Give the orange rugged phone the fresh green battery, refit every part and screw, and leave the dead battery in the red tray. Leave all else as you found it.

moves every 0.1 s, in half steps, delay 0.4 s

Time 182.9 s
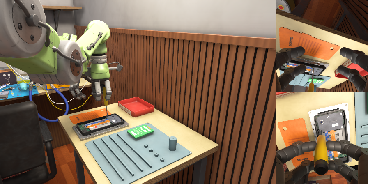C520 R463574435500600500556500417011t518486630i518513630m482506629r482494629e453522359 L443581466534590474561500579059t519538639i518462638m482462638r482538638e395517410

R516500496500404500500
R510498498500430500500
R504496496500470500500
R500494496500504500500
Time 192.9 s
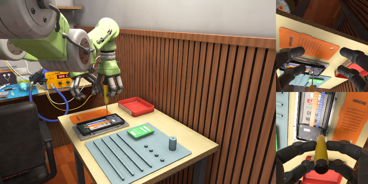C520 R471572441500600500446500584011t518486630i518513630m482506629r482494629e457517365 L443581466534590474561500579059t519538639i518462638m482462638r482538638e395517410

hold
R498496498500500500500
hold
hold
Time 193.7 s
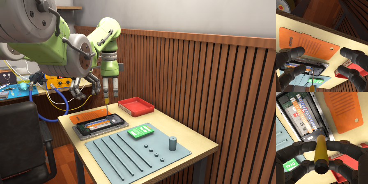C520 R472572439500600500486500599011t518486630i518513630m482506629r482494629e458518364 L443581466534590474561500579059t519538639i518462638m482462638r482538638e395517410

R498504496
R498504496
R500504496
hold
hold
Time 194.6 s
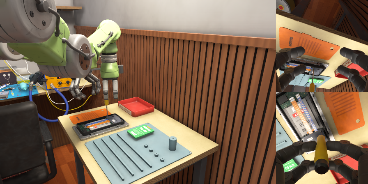C520 R472574439500600500486500599011t518486630i518513630m482506629r482494629e458519363 L443581466534590474561500579059t519538639i518462638m482462638r482538638e395517410

R488498510500394500500
R486498510502386500500
R484498506502382500500
R482498502500382500500
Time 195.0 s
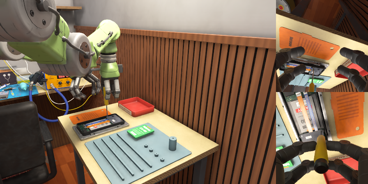C520 R471574440500600500460500592011t518486630i518513630m482506629r482494629e457518364 L443581466534590474561500579059t519538639i518462638m482462638r482538638e395517410

R482498498500382500500
R482498496502384500500
R482498492502384500500
R484500486500382500500e492514492
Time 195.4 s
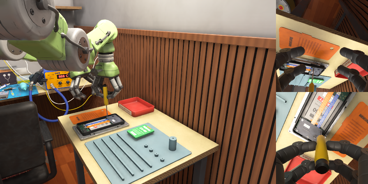C520 R468574443500600500405500531011t518486630i518513630m482506629r482494629e456516366 L443581466534590474561500579059t519538639i518462638m482462638r482538638e395517410

R486498484500382500500e494516490
R488498482500382500500e494514488
R493500480500382500500e496512486
R497500478500382500500e498514488
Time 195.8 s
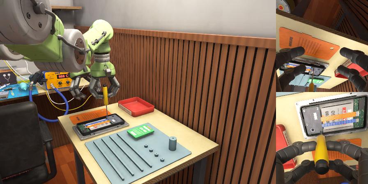C520 R464574442500600500414500448011t518486630i518513630m482506629r482494629e454516365 L443581466534590474561500579059t519538639i518462638m482462638r482538638e395517410

R501500478500382500500e500514488
R507498478500382500500e502512488
R509500480500382500500
R512500484500382500500
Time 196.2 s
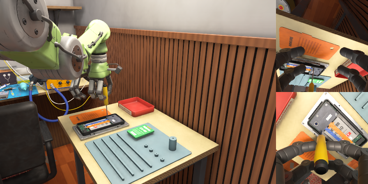C520 R462574439500600500484500401011t518486630i518513630m482506629r482494629e453520362 L443581466534590474561500579059t519538639i518462638m482462638r482538638e395517410

R514498486500382500500
R516498488500382500500
R518500492500386500500
R514500496500404500500
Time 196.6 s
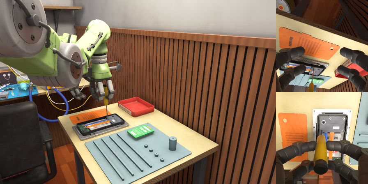C520 R464574435500600500573500431011t518486630i518513630m482506629r482494629e453523359 L443581466534590474561500579059t519538639i518462638m482462638r482538638e395517410

R510498498500430500500
R504496496500470500500
R498492496500502500500
R498490498500512500500
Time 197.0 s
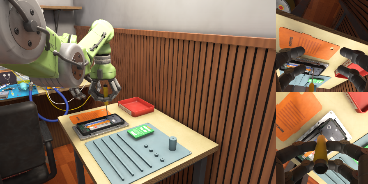C520 R467574434500600500600500497011t518486631i518513630m482506629r482494629e455523358 L443581466534590474561500579059t519538639i518462638m482462638r482538638e395517410

R498492498500510500500
R496494496500528500500
R490496496500552500500
R484498498500582500500
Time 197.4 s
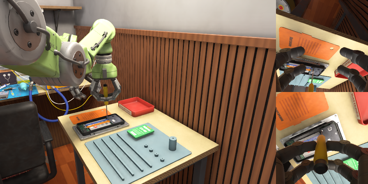C520 R468573434500600500599500515011t518486631i518513630m482506629r482494629e455522358 L443581466534590474561500579059t519538639i518462638m482462638r482538638e395517410

R482498502500604500500
R482498504500612500500
R484496508500616500500
R488496510500616500500
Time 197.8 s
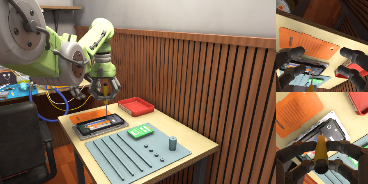C520 R466573433500600500599500487011t518486631i518513630m482506629r482494629e455522358 L443581466534590474561500579059t519538639i518462638m482462638r482538638e395517410

R490498512502616500500
R494498514502616500500
R498498516500616500500
R502496516500616500500
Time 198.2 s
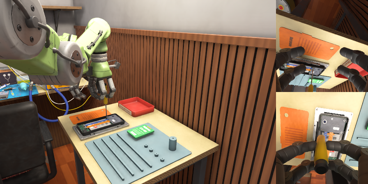C520 R463572435500600499558500418011t518486631i518513630m482506629r482494629e453522359 L443581466534590474561500579059t519538639i518462638m482462638r482538638e395517410

R506498516500614500500
R510498514500616500500
R512496510500616500500
R516496506500616498500
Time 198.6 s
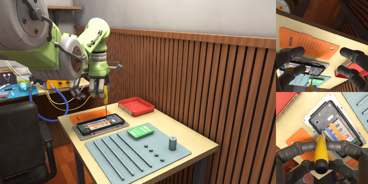C520 R462572439499600500467500406011t518486631i518513630m482506629r482494629e453519363 L443581466534590474561500579059t519538639i518462638m482462638r482538638e395517410

R518496504500614498500
R520498501502616500500
R520498497502616500500
R518498490500616500500
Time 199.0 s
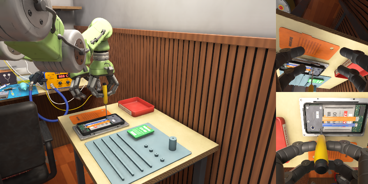C520 R464572442500600500412499453011t518486631i518513630m482506629r482494629e454516366 L443581466534590474561500579059t519538639i518462638m482462638r482538638e395517410

R518496488500616500500
R516496484500614500500
R512496482500612500500
R508498482500594500500
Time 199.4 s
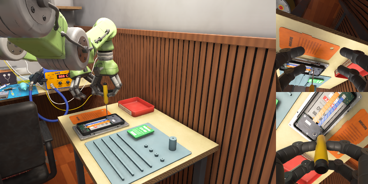C520 R468572443500600500406500535011t518486631i518513630m482506629r482494629e456515366 L443581466534590474561500579059t519538639i518462638m482462638r482538638e395517410

R504500486500570500500
R502498492500540500500
R500498494
hold
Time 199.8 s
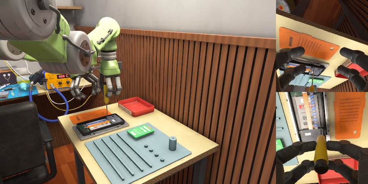C520 R471572440500600500462500593011t518486631i518513630m482506629r482494629e457517365 L443581466534590474561500579059t519538639i518462638m482462638r482538638e395517410

hold
hold
hold
hold
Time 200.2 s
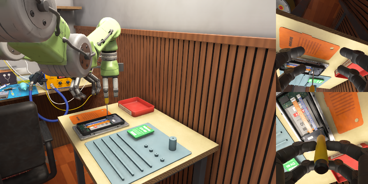C520 R472572439500600500486500599011t518486631i518513630m482506629r482494629e458518364 L443581466534590474561500579059t519538639i518462638m482462638r482538638e395517410

R500500496
R500504496
R498506496
R498504496
R498504496
R500504496
hold
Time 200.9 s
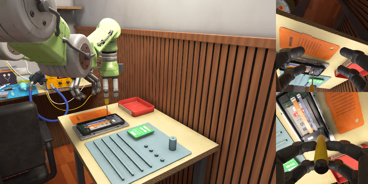C520 R472573439500600500486500599011t518486631i518513630m482506629r482494629e458519363 L443581466534590474561500579059t519538639i518462638m482462638r482538638e395517410

hold
R498500500500474500500
R496500506500444500500
R492500510502416500500
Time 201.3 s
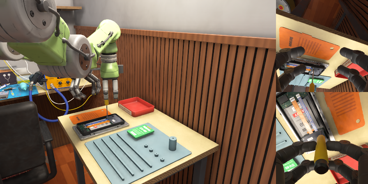C520 R472574439500600500486500599011t518486630i518513630m482506629r482494629e457519363 L443581466534590474561500579059t519538639i518462638m482462638r482538638e395517410

R488500512502396500500
R486500510500386500500
R484500506500384498500
R482498502502384500500
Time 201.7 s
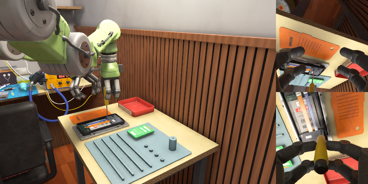C520 R471574440500600500460500592011t518486630i518513630m482506629r482494629e457518364 L443581466534590474561500579059t519538639i518462638m482462638r482538638e395517410

R480500499500384500500
R478500493500384500500
R480498489500384500500
R482498486502384500500e492516488
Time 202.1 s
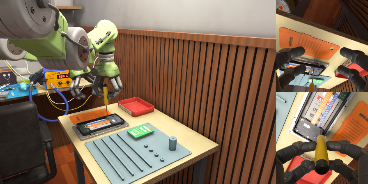C520 R468574443500600500405500533011t518486630i518513630m482506629r482494629e456515366 L443581466534590474561500579059t519538639i518462638m482462638r482538638e395517410

R486500484502382500500e494520486
R489500480500382500500e494518486
R493500478500384500500e496516486
R497500478500384500500e498516484
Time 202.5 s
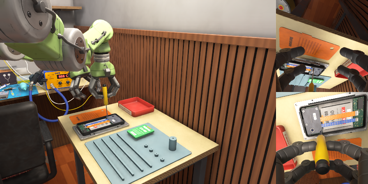C520 R464574442500600500413500450011t518486630i518513630m482506629r482494629e454516366 L443581466534590474561500579059t519538639i518462638m482462638r482538638e395517410

R501500478500384500500e500514488
R505500478498384500500e502512486
R509500478500384500500
R513500480500384502500
